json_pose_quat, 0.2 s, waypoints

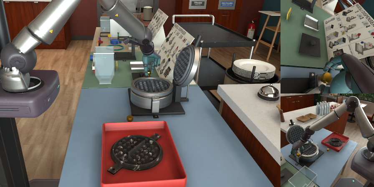R 534 361 109, 0 -2 -100, 40 92 -2, 34, tips 14 22 124, 24 71 126, 6 71 125, -10 40 66, -21 39 60. Base. Camera 468 -865 581, 2 90 -44, 100 -1 2
{"arm": {"position": [0.534, 0.361, 0.109], "rotation": [0.000, 0.202, 0.979, -0.010], "gripper": 0.034, "thumb": [0.014, 0.022, 0.124], "index": [0.024, 0.071, 0.126], "middle": [0.006, 0.071, 0.125], "ring": [-0.010, 0.040, 0.066], "little": [-0.021, 0.039, 0.060]}, "base": [0.000, 0.000, 0.000]}

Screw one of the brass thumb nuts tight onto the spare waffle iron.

{"arm": {"position": [0.538, 0.360, 0.112], "rotation": [-0.003, -0.080, 0.997, -0.001], "thumb": [0.015, 0.023, 0.124]}}
